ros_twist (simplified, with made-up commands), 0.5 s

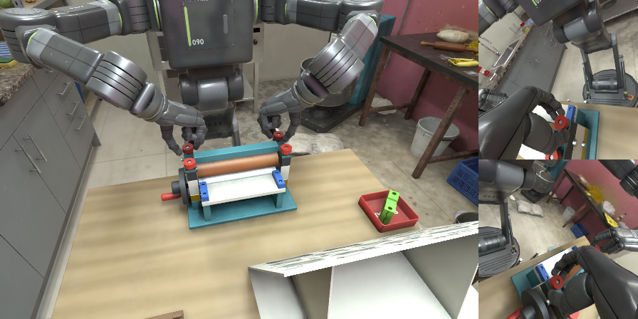R 461 -126 1058, 0 1 -100, -49 87 1, 24, tips 14 28 124, 24 67 126, 6 68 125, -10 41 57, -22 41 51. L 466 98 1056, 0 1 -100, 78 63 1, 23, tips 16 -29 124, 24 -67 125, 6 -67 125, -10 -42 56, -22 -42 51. Base. Camera 966 -112 1429, -75 17 -64, 23 97 -1

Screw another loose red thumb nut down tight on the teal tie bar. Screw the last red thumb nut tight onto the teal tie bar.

right_twist: {linear: {x: 0.001, y: 0.006, z: 0.001}, angular: {x: 0.00, y: -0.01, z: 1.68}}
right_gripper: {position: 0.021}
right_thumb: {thumb_x: 0.002, thumb_y: 0.003, thumb_z: 0.002}
right_index: {index_x: 0.000, index_y: -0.006, index_z: 0.000}
right_middle: {middle_x: 0.000, middle_y: -0.006, middle_z: 0.002}
right_ring: {ring_x: 0.000, ring_y: -0.003, ring_z: 0.021}
right_little: {little_x: 0.001, little_y: -0.004, little_z: 0.016}
left_twist: {linear: {x: -0.003, y: 0.004, z: 0.000}, angular: {x: 0.00, y: 0.00, z: 1.68}}
left_gripper: {position: 0.020}
left_thumb: {thumb_x: -0.004, thumb_y: 0.002, thumb_z: 0.002}
left_index: {index_x: 0.000, index_y: 0.004, index_z: 0.002}
left_middle: {middle_x: 0.000, middle_y: 0.006, middle_z: 0.002}
left_ring: {ring_x: 0.000, ring_y: 0.004, ring_z: 0.020}
left_little: {little_x: 0.001, little_y: 0.006, little_z: 0.016}
cmd_vel: {linear: {x: 0.000, y: 0.000}, angular: {z: 0.000}}
